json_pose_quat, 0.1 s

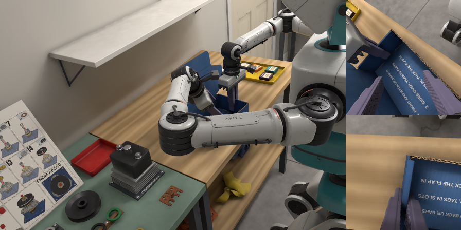R 442 -112 33, 1 0 -100, 11 99 0, 9. L 433 39 124, -5 -60 -80, -73 57 -38, 74. Base. Camera -83 849 761, 56 -61 -56, -79 -59 -15
{"right": {"position": [0.442, -0.112, 0.033], "rotation": [0.004, 0.056, 0.998, -0.001], "gripper": 0.009}, "left": {"position": [0.433, 0.039, 0.124], "rotation": [0.147, 0.370, -0.873, 0.281], "gripper": 0.074}, "base": [0.000, 0.000, 0.000]}

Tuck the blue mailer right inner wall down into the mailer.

{"right": {"position": [0.443, -0.112, 0.023], "rotation": [0.002, 0.057, 0.998, 0.000], "gripper": 0.000}, "left": {"position": [0.432, 0.004, 0.118], "rotation": [0.248, 0.470, -0.783, 0.324]}}
